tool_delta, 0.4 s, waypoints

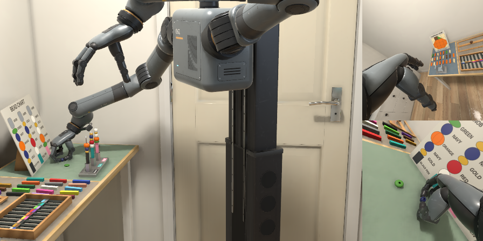R -523 640 1963, -5 100 -4, -86 -6 -50, 4, tips 18 31 107, 25 58 108, 6 44 65, -13 41 59. L -192 169 1155, -6 100 -1, 92 6 38, 96, tips 17 13 122, 29 -106 123, 6 -107 125, -18 -107 121. Base. Camera 639, -1 23 97, 100 2 0

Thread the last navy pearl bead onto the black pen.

R501501488500500500496t500502499i500498499m500500500r500500500 B500500500
